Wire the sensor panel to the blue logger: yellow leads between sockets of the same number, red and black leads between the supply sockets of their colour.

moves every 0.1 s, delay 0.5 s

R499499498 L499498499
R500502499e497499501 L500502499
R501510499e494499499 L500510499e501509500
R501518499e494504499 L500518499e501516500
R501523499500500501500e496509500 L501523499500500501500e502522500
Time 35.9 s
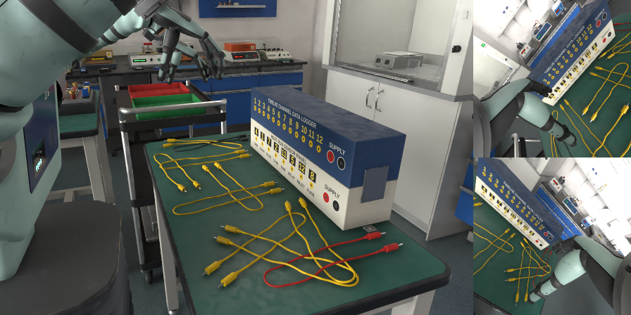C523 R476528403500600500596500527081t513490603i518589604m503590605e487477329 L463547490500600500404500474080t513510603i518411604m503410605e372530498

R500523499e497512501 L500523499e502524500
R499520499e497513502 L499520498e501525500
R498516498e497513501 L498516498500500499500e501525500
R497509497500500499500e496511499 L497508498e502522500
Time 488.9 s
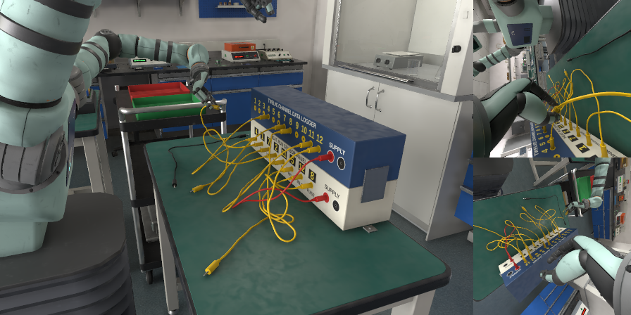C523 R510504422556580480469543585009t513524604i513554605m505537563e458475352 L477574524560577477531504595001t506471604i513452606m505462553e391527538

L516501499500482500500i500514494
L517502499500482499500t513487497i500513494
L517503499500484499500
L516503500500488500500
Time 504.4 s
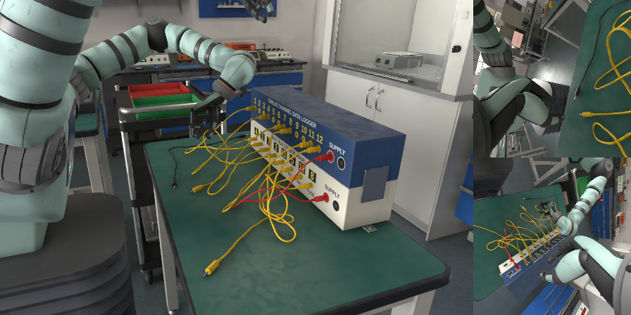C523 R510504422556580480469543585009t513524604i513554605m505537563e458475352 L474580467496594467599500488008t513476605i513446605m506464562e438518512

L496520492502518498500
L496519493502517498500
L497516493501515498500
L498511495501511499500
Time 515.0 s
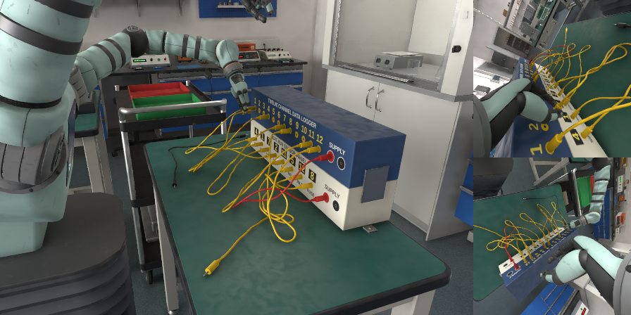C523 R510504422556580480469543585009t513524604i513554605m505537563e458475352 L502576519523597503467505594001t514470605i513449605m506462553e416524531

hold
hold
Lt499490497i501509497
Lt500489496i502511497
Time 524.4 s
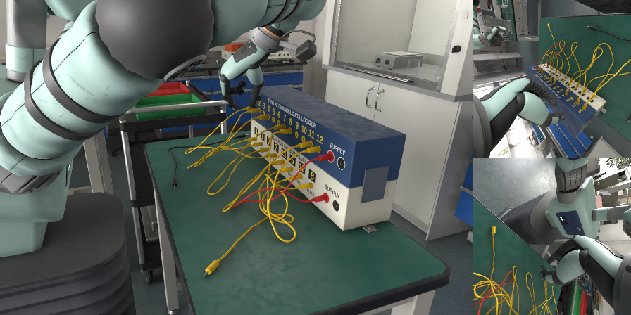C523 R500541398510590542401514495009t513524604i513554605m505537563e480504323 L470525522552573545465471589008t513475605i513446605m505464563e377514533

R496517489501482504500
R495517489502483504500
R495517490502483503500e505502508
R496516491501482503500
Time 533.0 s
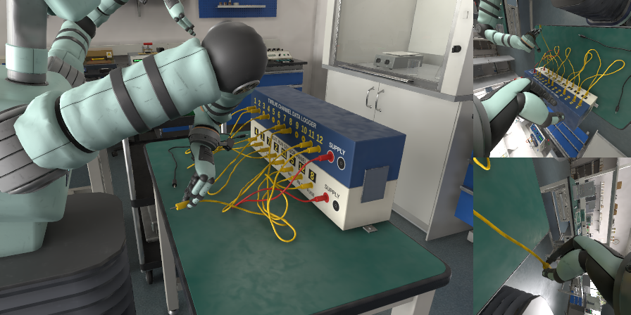C523 R472590400450585483531499405002t510529604i514549605m505538553e495517367 L462516524550571549468463587008t513475605i513446605m505464563e375513532

R490494521501518500500t502515495i501486495
R492494521500519501500t503517494i502485494
R493494521500519501500i502484493
R494494521500518500500t504516494
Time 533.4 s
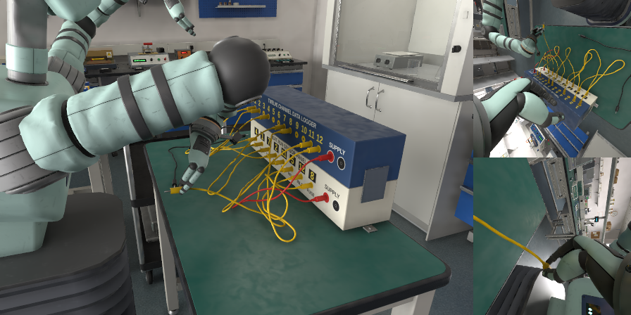C523 R468588411448585497503498400002t510529604i514549605m505538553e496522369 L462516524550571549468463587008t513475605i513446605m505464563e375513532

R494494522500518500500
R494494522501519500500
R495494521501519500500
R495494521500518501500
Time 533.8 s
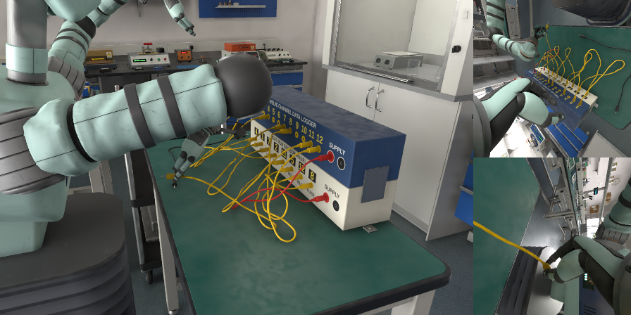C523 R464586422449585512475498403001t509530604i514549605m505538553e498527371 L462516524550571549468463587008t513475605i513446605m505464563e375513532

R495494521500518501500
R497494521500519500500
R499493521501519500500
R502492520501518500500
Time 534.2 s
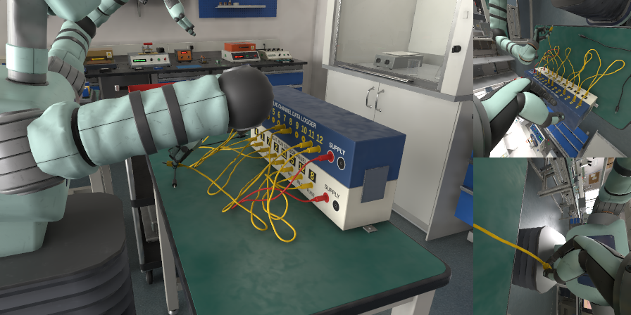C523 R462584432455585525449498414001t508530604i513548605m505538553e498531372 L462516524550571549468463587008t513475605i513446605m505464563e375513532

R505493519500518500500
R507493519500518500500
R508493519501518500500
R508492519501519500500
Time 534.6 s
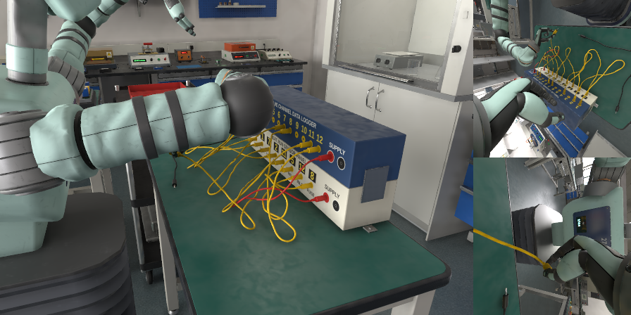C523 R461581443463585537427497432001t508530604i513548605m505538553e499535373 L462516524550571549468463587008t513475605i513446605m505464563e375513532

R508492519500519500500
R507492519501518500500
R507492519501518500500
R508492519500519500500
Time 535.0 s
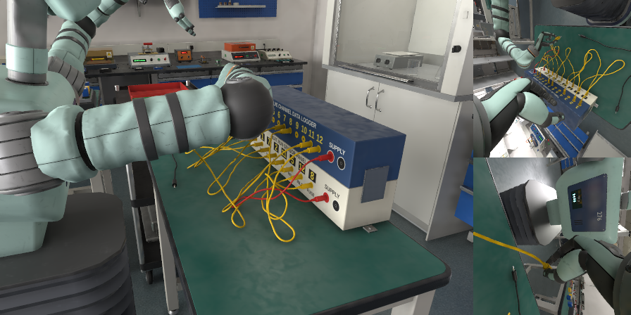C523 R465579453474586545411497455001t508530604i513548605m505538553e499536374 L462516524550571549468463587008t513475605i513446605m505464563e375513532

R509493518500519500500
R511494517501518500500
R513494515501518500500
R514495513501518500500
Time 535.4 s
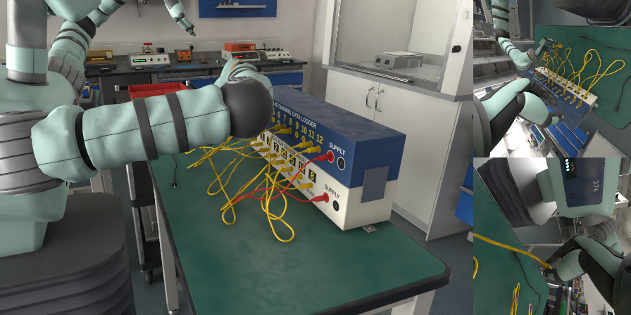C523 R469576462488585551402497481001t508530604i513548605m505538553e499536374 L462516524550571549468463587008t513475605i513446605m505464563e375513532

R515496512501518500500t503514495i502487495
R516496512501519500500t504515494i503485494
R516496513500519500500t504516494
R516495513500518500500
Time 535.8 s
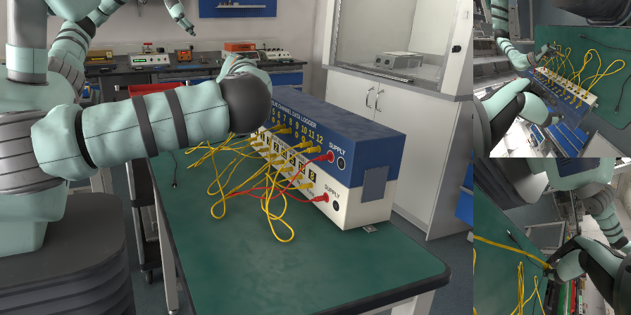C523 R474574471502586552401497510001t508530604i513548605m505538553e498534375 L462516524550571549468463587008t513475605i513446605m505464563e375513532

R516496512501518500500
R516496512501519500500
R516496513500519499500
R516497512500518499500
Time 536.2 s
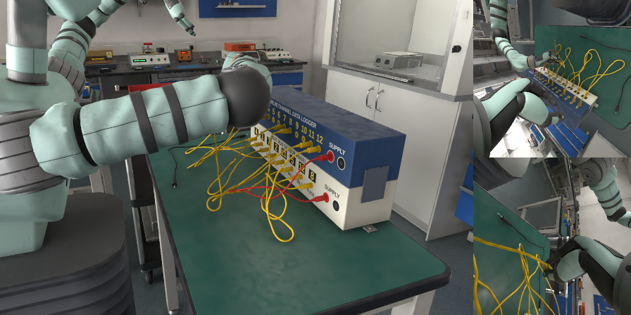C523 R482572477517585550407496538001t508530604i514548605m505538553e498532376 L462516524550571549468463587008t513475605i513446605m505464563e375513532

R516499511501518500500
R517501511501519500500e492492513
R518503510500519500500e491493514
R518506509500518500500e489492517
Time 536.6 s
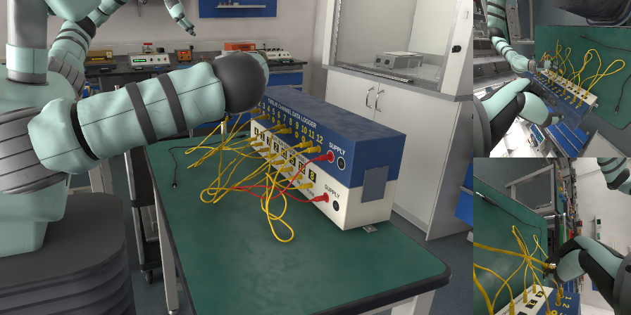C523 R490571483529585543422496562000t508530603i516548605m505538553e496527378 L462516524550571549468463587008t513475605i513446605m505464563e375513532

R518507508501516500500
R516505507501514500500t506516495
R514505505500511499500
R511504503500506499500
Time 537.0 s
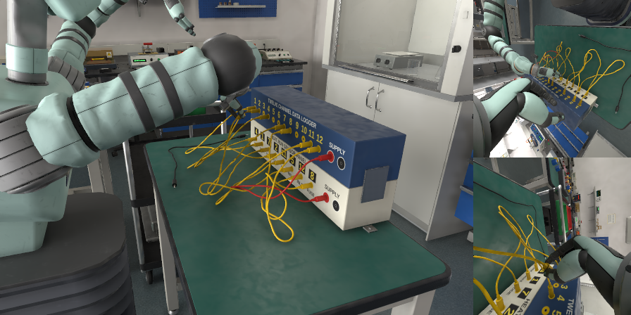C523 R499572488540585533442496581000t508530603i516548605m505538553e492521383 L462516524550571549468463587008t513475605i513446605m505464563e375513532

R507502502500503500500t505513495i500487495
R503500500t505508497i499492497
Rt505507498i499493498
hold
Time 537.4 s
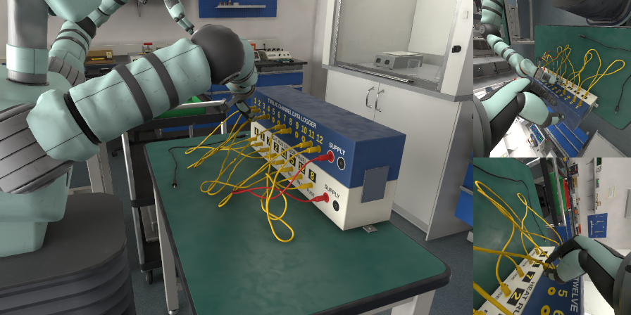C523 R507575492546585524462495592000t508530604i516548605m505538553e488518390 L462516524550571549468463587008t513475605i513446605m505464563e375513532

Rt502508498m500500501
hold
hold
hold
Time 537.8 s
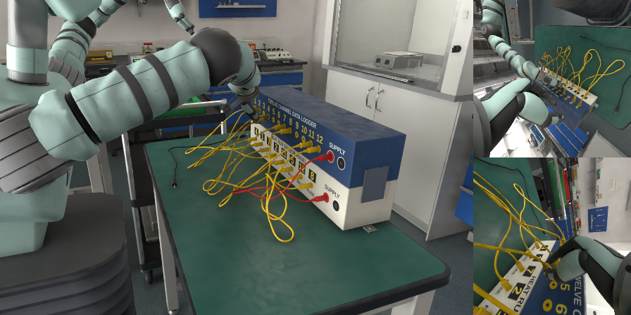C523 R510577493547585522466495594002t510529604i514549605m505538553e487520392 L462516524550571549468463587008t513475605i513446605m505464563e375513532

R499498498
hold
hold
Rt500508497i502492497
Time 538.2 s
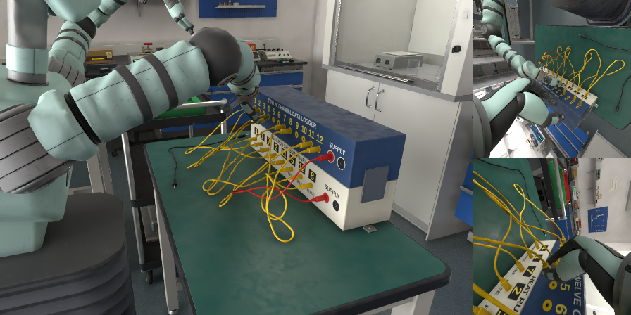C523 R510577493547585522466495594002t511529604i513550606m505538553e487520392 L462516524550571549468463587008t513475605i513446605m505464563e375513532

hold
R500498499500502501500
R503498499499504503500
R505498500498505504500
R507498502498506505500
R508497502499505505500
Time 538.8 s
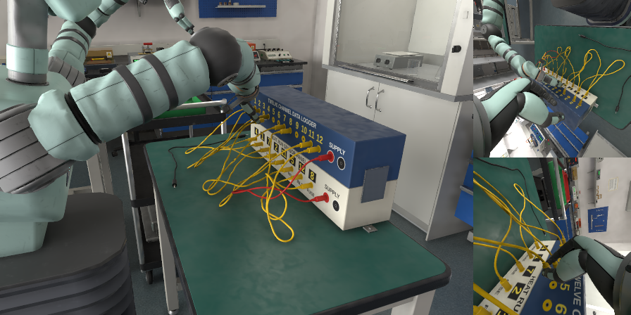C523 R510577493547585522466495594002t511529604i514549606m505538553e487519392 L462516524550571549468463587008t513475605i513446605m505464563e375513532

R506498501
R505498500500501500500
R504498500
Rt501509498
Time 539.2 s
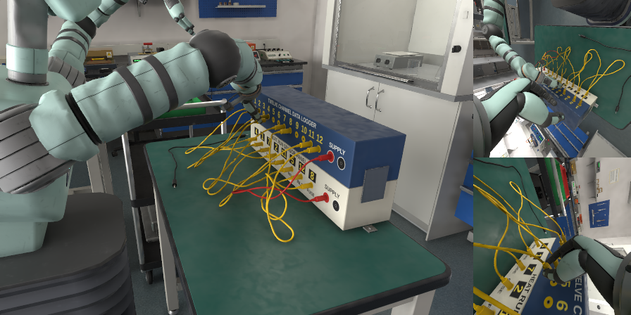C523 R512577493544588517472496596002t510529604i514549605m505538553e486520393 L462516524550571549468463587008t513475605i513446605m505464563e375513532

Rt501511497i501491497
Rt501513496i501489496m500500499
Rt501514496i501488496
Rt501516495i501487495
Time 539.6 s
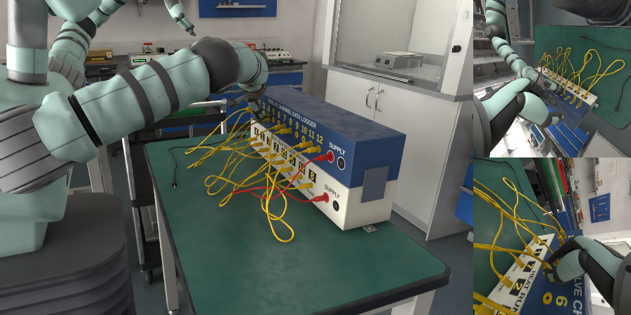C523 R515576494542590515476495597002t510529604i514549605m505538553e486523396 L462516524550571549468463587008t513475605i513446605m505464563e375513532

Rt501517493i501485494
hold
R500499498t501517494
R498499497t502516494i503485494
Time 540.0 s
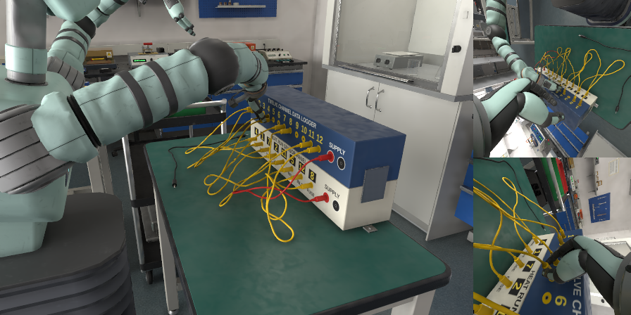C523 R515576494542590515476495597002t510529604i515548605m505538553e486524396 L462516524550571549468463587008t513475605i513446605m505464563e375513532

R496499497
R494498496i503486494
R493498496t504511497i501491497
R494497497t504507498i499494498
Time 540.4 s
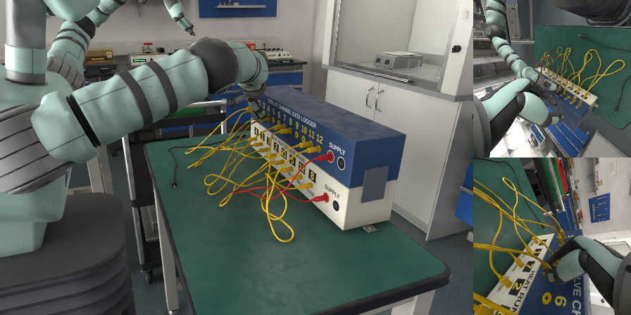C523 R515576494542590515476495597001t509529604i513548605m505538553e486524396 L462516524551571549468463587008t513475605i513446605m505464563e375513532

hold
Rm500500501
hold
R499499498
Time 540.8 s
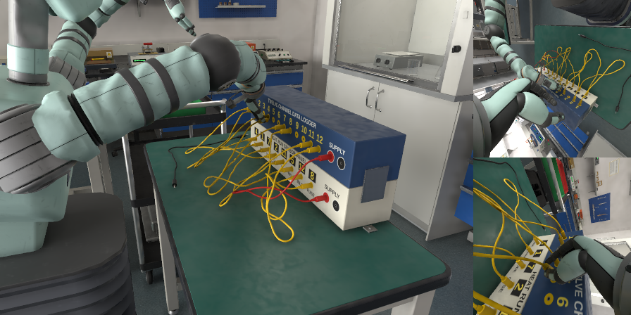C523 R513577493542590515476495597000t507530603i515548605m505538553e486522395 L463516524550571549468463587008t513475605i513446605m505464563e375513532

hold
hold
Re494494506
Re489487509
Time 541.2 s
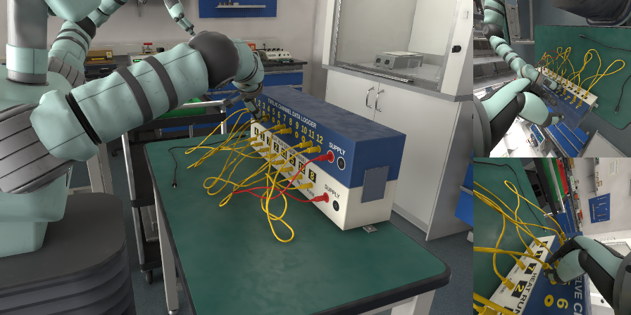C523 R512576493542590515476495597002t509529604i513549605m505538553e486521395 L462516524550571549468463587008t513475605i513446605m505464563e375513532

R499498498500500500500e487488509 Le502499500
Re488490508
Re488492510
Re489494510
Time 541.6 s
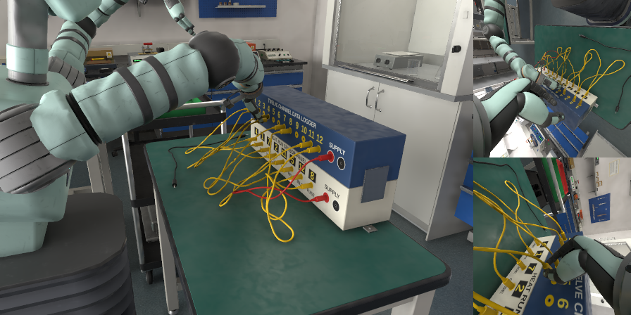C523 R512577493542590515476495597002t509529604i513549605m505538553e486521395 L462516524550571549468463587008t513475605i513446605m505464563e375513532

Re490496509
hold
hold
hold
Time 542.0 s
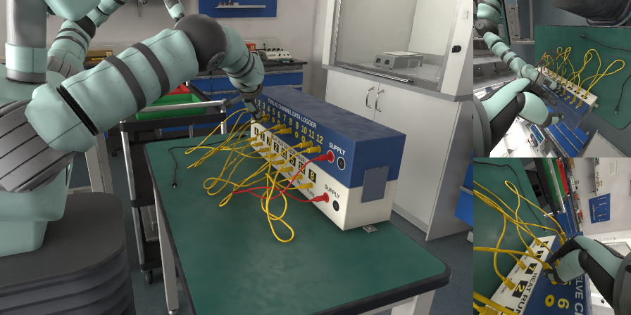C523 R512576493542590515476495597002t509529604i513549605m505538553e481515398 L462516524550571549468463587008t513475605i513446605m505464563e375512532

hold
R501498499499501502500
R502498500499502504500
R502498501499502504500
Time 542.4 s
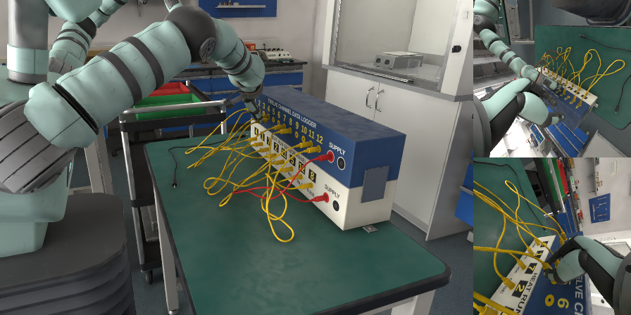C523 R512577493542590515476495597002t509529604i513549605m505538553e476511401 L462516524550571549468463587008t513475605i513446605m505464563e375513532

R503498500499502503500
R504498500
R504498500
R503499500
R503498500i501491497
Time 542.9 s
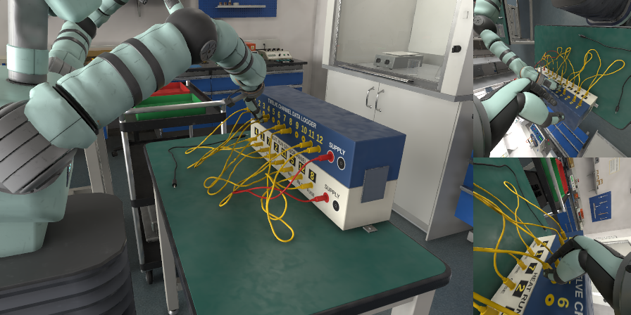C523 R513576493539591513477496597002t509529604i513549605m505538553e477512401 L462516524550571549468463587008t513475605i513446605m505464563e375513532

Rt501510497i502490496
Rt501512496i502489496
Rt501514495i502488495m500500499
R502499499t501516495i502487495
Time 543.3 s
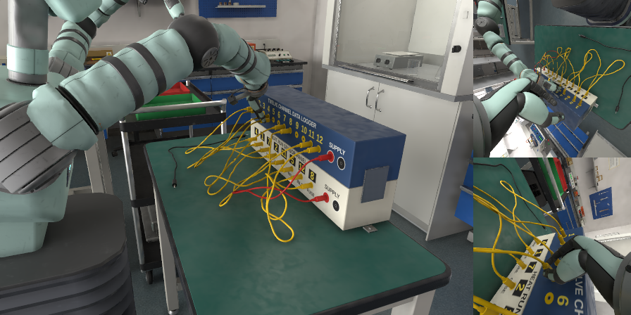C523 R515576494537592512479496598002t510529604i513549605m505538553e477515402 L462516524550571549468463587008t513475605i513446605m505464563e375513532

Rt501518494i502486494
hold
hold
R501499498t500516494
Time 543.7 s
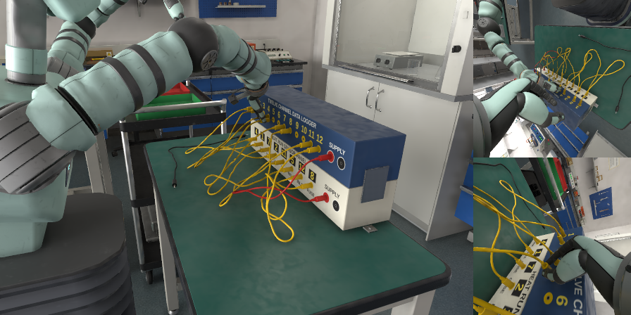C523 R515576494537592512479496598002t510529604i514548605m505538553e477516403 L462516524551571549468463587008t513475605i513446605m505464563e375513532

R499498498
R497498497
R494498496t502517494
R493498496t503513496i501489496
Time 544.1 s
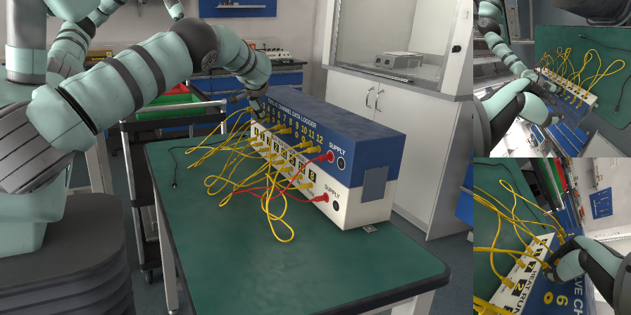C523 R515576494537592512479496598001t510529604i515548605m505538552e477516403 L462516524551571549468463587008t513475605i513446605m505464563e375513532

R494498497t505508498i500494498
R496498497t505507498
Rm500500501
Rt504507498
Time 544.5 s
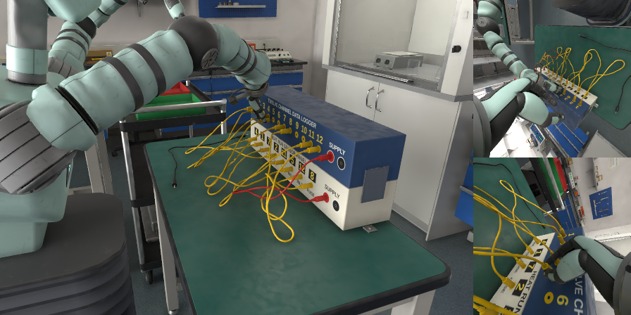C523 R515576494537592512479496598001t508530604i514548605m505538552e477515402 L462516524550571549468463587008t513475605i513446605m505464563e375513532

hold
hold
hold
hold
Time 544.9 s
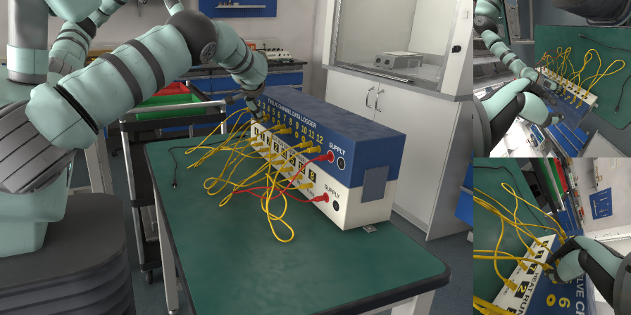C523 R513576493537592512479496598001t507530604i514549605m505538552e477513402 L462516524550571549468463587008t513475605i513446605m505464563e375513532

Re506507498
Re512512495
R499498498e514514494
Re514516494
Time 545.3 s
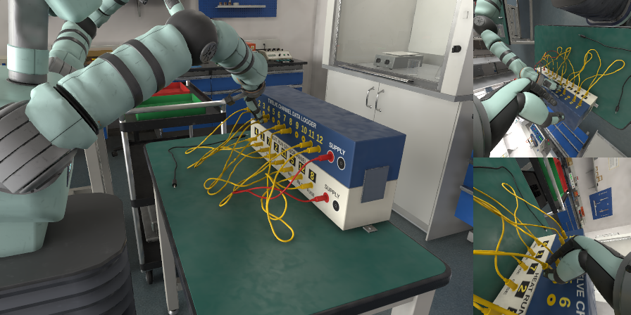C523 R513577493537592512479496598002t509529604i513549605m505538553e477513401 L462516524550571549468463587008t513475605i513446605m505464563e375513532

Re513519495
Re511519496
Re517527492
Re515529494
